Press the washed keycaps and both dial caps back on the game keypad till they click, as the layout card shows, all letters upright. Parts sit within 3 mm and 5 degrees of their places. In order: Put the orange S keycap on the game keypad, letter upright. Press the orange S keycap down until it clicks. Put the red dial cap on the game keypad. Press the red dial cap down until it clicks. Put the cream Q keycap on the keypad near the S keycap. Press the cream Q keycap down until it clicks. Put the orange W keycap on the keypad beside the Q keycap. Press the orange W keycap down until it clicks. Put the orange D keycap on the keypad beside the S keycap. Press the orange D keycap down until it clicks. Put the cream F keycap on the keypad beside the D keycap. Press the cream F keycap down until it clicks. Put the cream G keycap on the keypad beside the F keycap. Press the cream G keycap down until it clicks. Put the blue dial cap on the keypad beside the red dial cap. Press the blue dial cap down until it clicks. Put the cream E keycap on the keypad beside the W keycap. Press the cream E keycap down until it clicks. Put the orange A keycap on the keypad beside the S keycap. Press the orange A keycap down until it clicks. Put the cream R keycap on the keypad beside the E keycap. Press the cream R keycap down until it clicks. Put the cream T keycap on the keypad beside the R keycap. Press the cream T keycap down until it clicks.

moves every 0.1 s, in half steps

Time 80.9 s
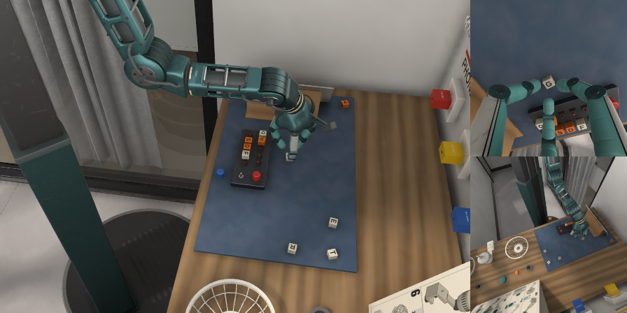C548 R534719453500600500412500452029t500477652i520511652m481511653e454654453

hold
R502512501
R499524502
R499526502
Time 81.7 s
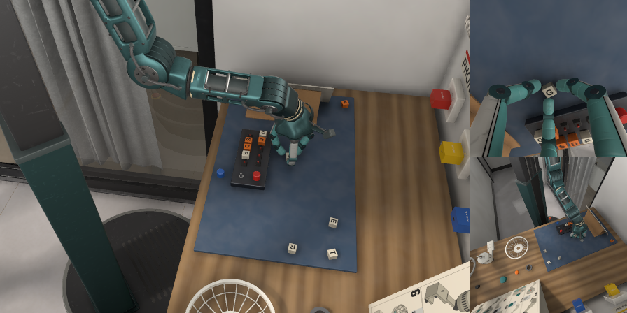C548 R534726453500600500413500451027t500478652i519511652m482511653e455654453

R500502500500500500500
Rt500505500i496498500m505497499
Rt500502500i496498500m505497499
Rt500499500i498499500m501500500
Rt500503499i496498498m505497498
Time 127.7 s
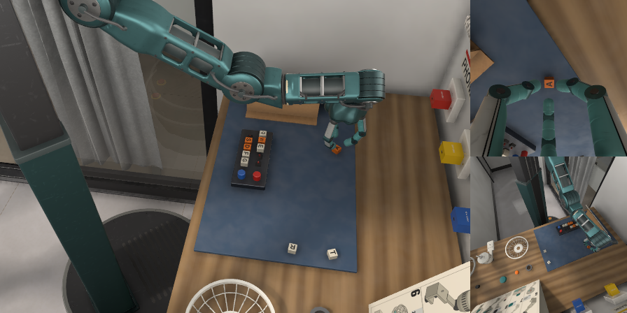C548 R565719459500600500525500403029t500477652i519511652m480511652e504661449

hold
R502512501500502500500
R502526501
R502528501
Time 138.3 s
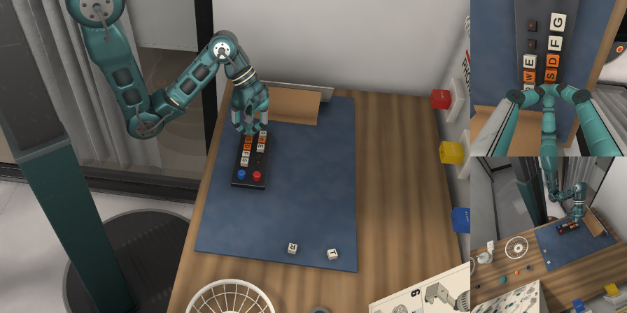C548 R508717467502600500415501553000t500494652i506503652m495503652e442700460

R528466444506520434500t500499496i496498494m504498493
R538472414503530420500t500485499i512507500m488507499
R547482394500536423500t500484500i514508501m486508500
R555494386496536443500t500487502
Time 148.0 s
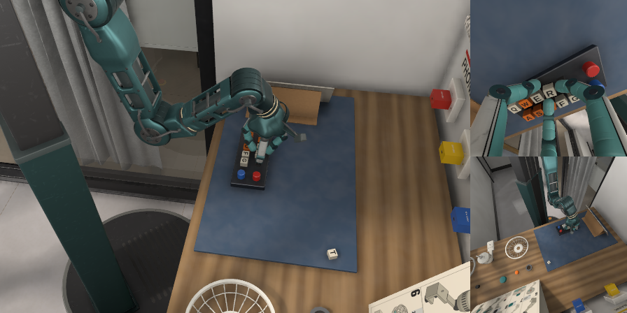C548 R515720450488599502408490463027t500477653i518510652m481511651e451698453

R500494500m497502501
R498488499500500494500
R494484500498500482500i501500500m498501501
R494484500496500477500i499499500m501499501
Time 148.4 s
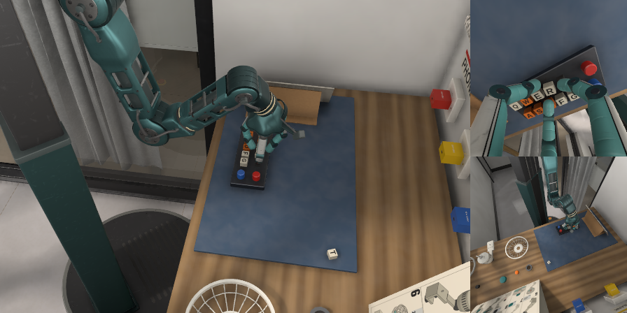C548 R515718450494600501407495463032t500477653i521512653m478513652e449698453

R496490500m502499500
hold
hold
hold
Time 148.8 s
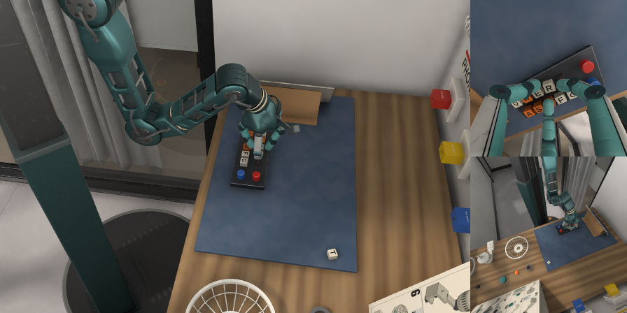C548 R514717450500600500407500463030t500477653i520511653m480512652e446699454

hold
R497500501500510500500t500506500i495497500m504498500
R497500501500520500500
R498500499501516498500t500506500i495497500m504498500
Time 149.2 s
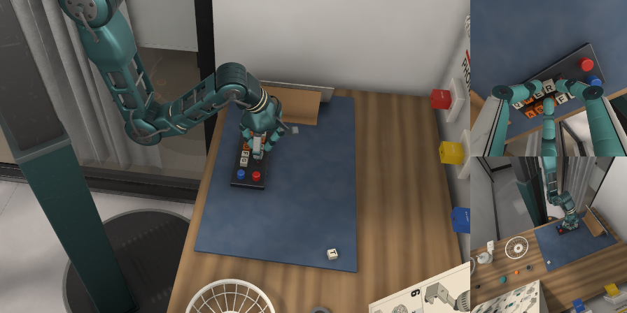C548 R514717450500600500405500470023t500481653i517510653m482510652e446699454

Rt500506500i495497500m504497500
R500500500500502500500t500506500i495497500m504498500
Rt500506500i495497500m504497500
Rt500506500i495497500m505497500
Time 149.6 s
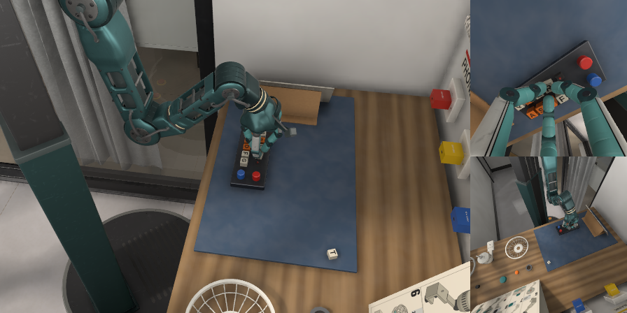C548 R514717450500600500404500473011t500488653i511507653m486508653e445699454

Rt500506500i495497500
Rt500506500i495497500m505497500
Ri495497500m505497500
R500504500t500503499i496498499m505497500
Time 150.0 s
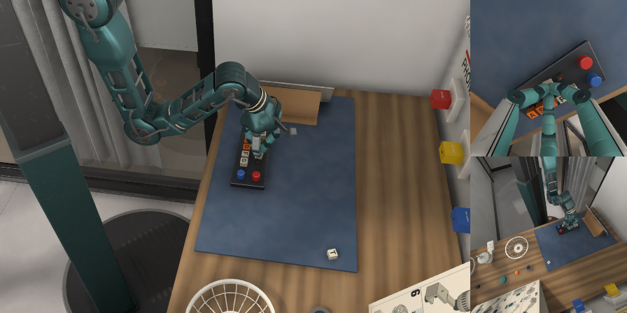C548 R514717450500600500404500473001t500493654i508504654m491505653e445699454

R500508500500498500500
R498508499500486500500t500506497i493496496m505497497
R498506499499476502500t500514492i483490489m515492490
R500506500499472502500t500524484i471483476m527485477
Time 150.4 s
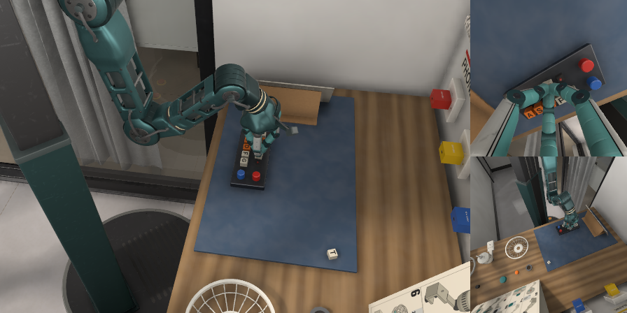C548 R514717449501600500407500464000t500493653i506504653m493504653e445699454

R500506500502474501500t500532477i463478464m535480466
R499504502502484501500t500531477
R497504501m533481468
hold
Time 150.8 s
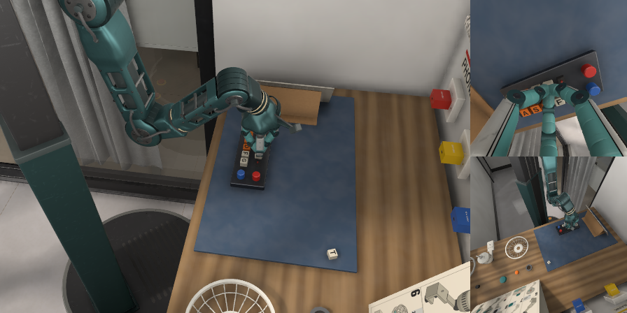C548 R514717450501600500412501453000t500494653i505503653m494503652e446699453

hold
R500504500499488502500
R500504500499478502500
R500504500500482500500
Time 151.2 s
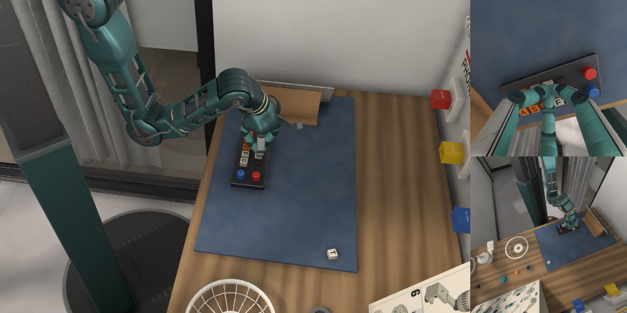C548 R514717450500600500416500446000t500495653i505503653m494503652e447699453

hold
hold
R496512500
R494518500
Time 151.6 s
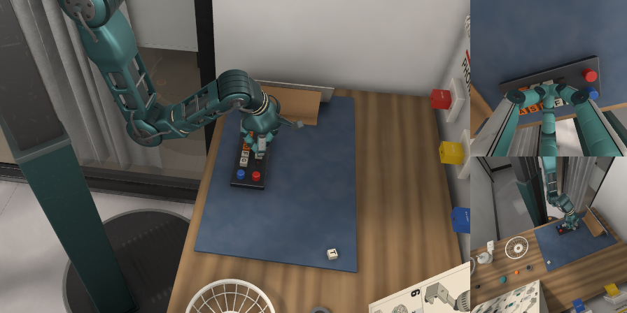C548 R514718450501600500417501444000t500495653i505503653m494503652e447699453

R494522500
R493526502
hold
hold
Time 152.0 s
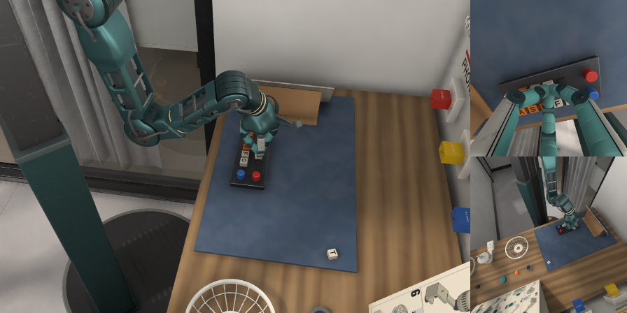C548 R514718450503600500417502444000t500495653i505503652m494503652e446699453

R496510500
R501494498500500500500t500530478i465480466
R508480484496502471500t500520485i474485477m523486479
R516466465492502437500t500499495i496498493m503498494
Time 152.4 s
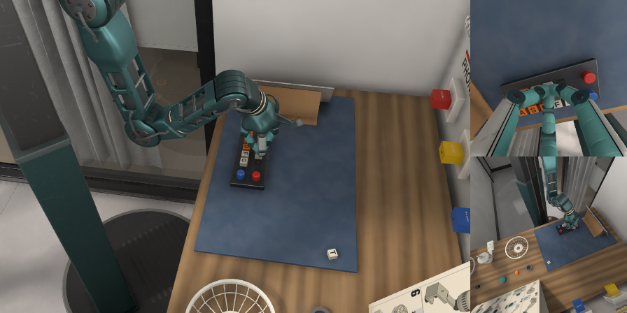C548 R515716448510599499417508444000t500494653i505503653m494503651e443700453

R523470440483502421500t500485499i512507499m488507500
R538482418477502420500t500484501i514508501m486508502
R553492402475504443500m488507503
R560500395475506469500
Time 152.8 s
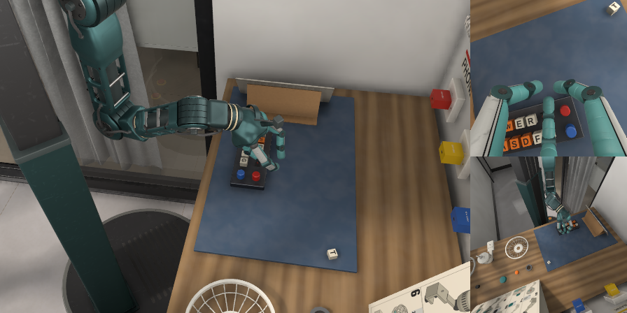C548 R524711432558580485429540441024t500479652i517510652m483510652e427700460

R566502390478502490500
R563502391480500501500
R563498393482498508500
R562500395485496516500
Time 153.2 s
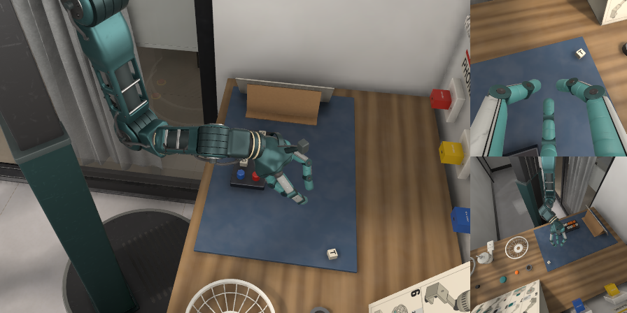C548 R537711408559576473430532436028t500477653i519511653m481511652e443699449

R562502400500494534500
R558506405512494552500
R547506422520494555500
R534508445522494549500
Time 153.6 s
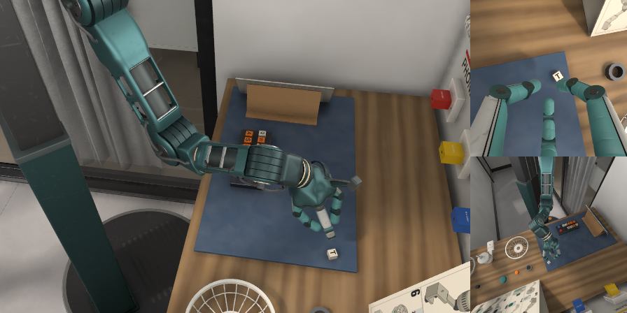C548 R549713388533592481426513434029t500477653i519511653m481511652e469686426

R523508462521494545500
R516512474519496540500
R514518482517498532500
R508524490513500522500
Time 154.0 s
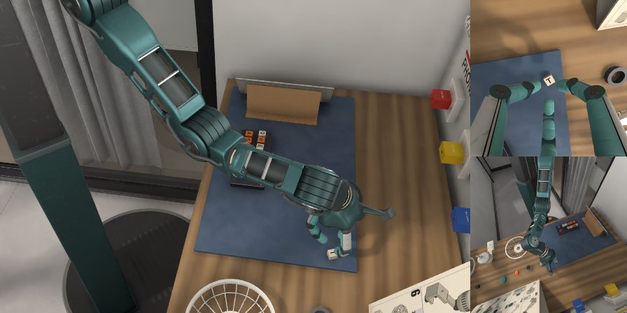C548 R552716382505600497426501432029t500477653i519511653m481511652e485666413

R503524497506500511500
R499516502
hold
hold
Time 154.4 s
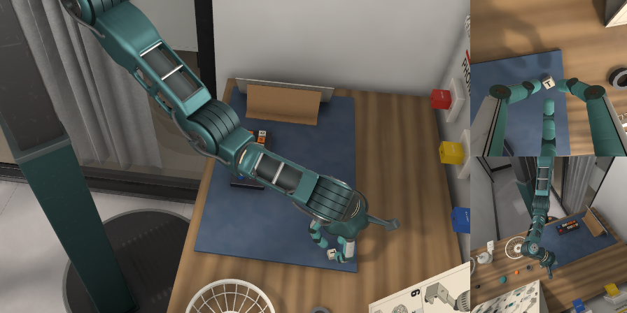C548 R552719381500600500426500432029t500477653i519511653m481511652e488661411

hold
R500514500
R499526502
R497528501
